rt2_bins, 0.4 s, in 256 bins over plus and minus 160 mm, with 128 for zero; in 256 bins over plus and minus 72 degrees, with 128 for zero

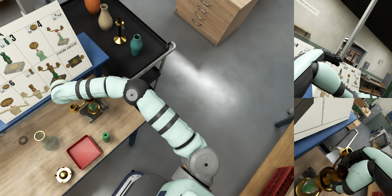R 574 -235 1082, 0 1 -100, -12 -99 -1, 32, tips 13 17 104, 20 62 106, 6 62 106. L 432 229 1434, -3 -100 -6, -96 4 -27, 81, tips 13 10 103, 18 -89 104, 3 -89 105. Base. Camera 188 -22 1952, 17 -39 -91, -80 -59 11

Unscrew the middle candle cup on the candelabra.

0 128 128 128 128 128 128 204 128 134 128 128 123 128 128 124 128 128 128 128 128 128 128 0 128 128 128 128 128 128 128 128 128 128 128 128
